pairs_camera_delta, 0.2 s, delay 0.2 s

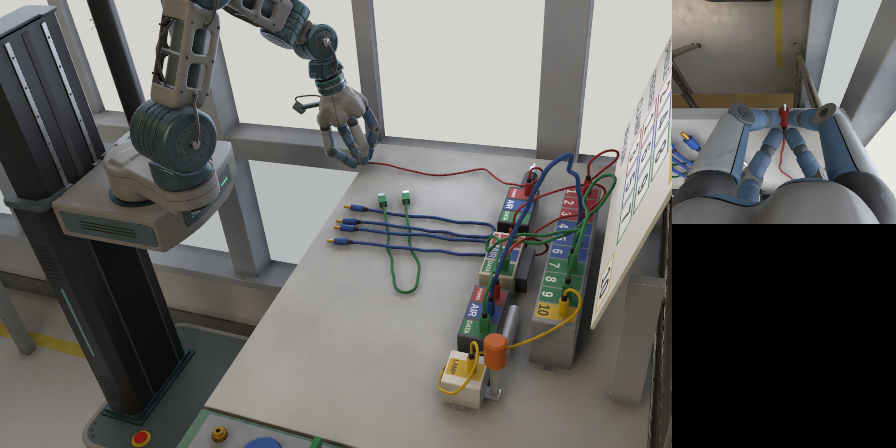R 51 -143 1460, 35 81 47, 87 -47 14, 14, tips 0 -19 157, 19 0 157, 0 15 155, -15 0 155. Base. Camera 1634, -12 -80 -59

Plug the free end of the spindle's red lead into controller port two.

position x=+4 y=+9 z=+5 rotation rx=-3.2 ry=+5.1 rz=-6.3 grip=-4 thumb thumb_x=+0 thumb_y=+3 thumb_z=-1 index index_x=-5 index_y=+0 index_z=-2 middle middle_x=+0 middle_y=-1 middle_z=+0 ring ring_x=+0 ring_y=+0 ring_z=+0 | base forward=+0 left=+0 turn_left=+0.0
